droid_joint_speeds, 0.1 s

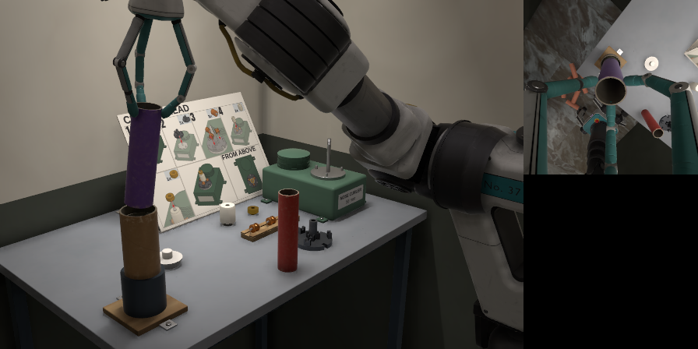R joints 130 -11 68 93 -118 -106 74, 353 -513 379, 10 -12 -99, -97 -23 -7, 43, tips 0 -28 198, 24 14 199, -24 14 199. Torso joints 226. Base. Camera 857 266 575, -66 -68 -32, -71 70 0

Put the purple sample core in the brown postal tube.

[-0.07, -0.01, 0.05, 0.18, 0.14, 0.10, -0.07, 0.84, 0.000, 0.000, 0.000, 0.000, 0.000, 0.000, 0.000, 0.000, 0.000, 0.000, 0.000, 0.000, 0.00]
